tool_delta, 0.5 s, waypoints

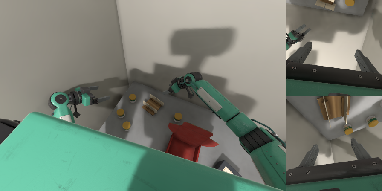R 164 660 504, -48 82 31, -63 -7 -78, 82. L -232 558 401, 66 49 58, -71 15 68, 110. Base. Camera 916, 0 83 56, 100 0 0

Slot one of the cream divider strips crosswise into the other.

R564482608509529499492 L502498501500501501496
